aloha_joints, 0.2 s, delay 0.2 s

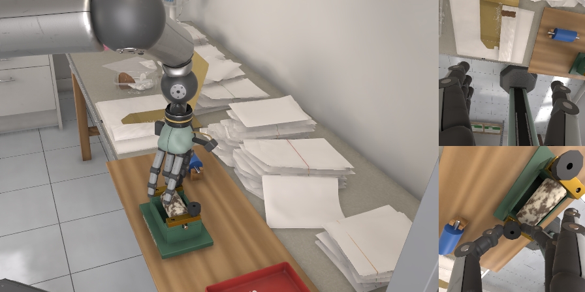R joints 106 38 -126 102 -63 7 -64, 522 -241 113, -1 -1 -100, -80 -60 1, 25, tips 0 -22 144, 23 87 142, 0 21 147, -23 78 145. L joints 129 22 -123 98 -69 33 -109, 544 132 320, 0 0 -100, 0 -100 0, 126, tips 0 76 145, 23 -74 147, 0 -74 147, -23 -74 147. Torso joints 728. Base. Camera 174 -1005 726, 43 73 -53, 88 -48 6
[2.246, 0.389, -2.138, 1.709, -1.209, 0.572, -1.896, 1.00, 0.000, 0.076, 0.145, 0.023, -0.074, 0.147, 0.000, -0.074, 0.147, -0.023, -0.074, 0.147, 1.846, 0.656, -2.203, 1.783, -1.093, 0.115, -1.124, 0.20, 0.000, -0.022, 0.144, 0.023, 0.087, 0.142, 0.000, 0.021, 0.147, -0.023, 0.078, 0.145, 0.728, 0.000, 0.000, 0.000]

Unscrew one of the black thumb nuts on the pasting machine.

[2.247, 0.389, -2.138, 1.708, -1.210, 0.573, -1.897, 1.00, 0.000, 0.076, 0.145, 0.023, -0.074, 0.147, 0.000, -0.074, 0.147, -0.023, -0.074, 0.147, 1.786, 0.686, -2.107, 1.779, -1.157, 0.077, -0.791, 0.22, 0.000, -0.024, 0.145, 0.023, 0.086, 0.142, 0.000, 0.022, 0.146, -0.023, 0.078, 0.144, 0.728, 0.000, 0.000, 0.000]
